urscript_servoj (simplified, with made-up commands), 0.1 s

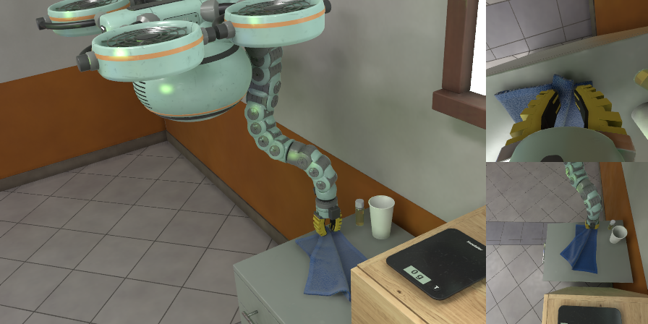R joints 59 -4 6 23 13 -26 36, 316 -187 29, 1 -1 -100, 100 -9 1, 23. Torso joints 621. Camera -523 -1399 1067, 37 81 -46, 88 -47 -11
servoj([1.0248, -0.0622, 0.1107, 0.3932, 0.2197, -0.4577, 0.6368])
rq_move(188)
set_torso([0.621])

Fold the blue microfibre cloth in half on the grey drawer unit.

servoj([1.0521, -0.0691, 0.1234, 0.4165, 0.2410, -0.4810, 0.6322])
rq_move(179)
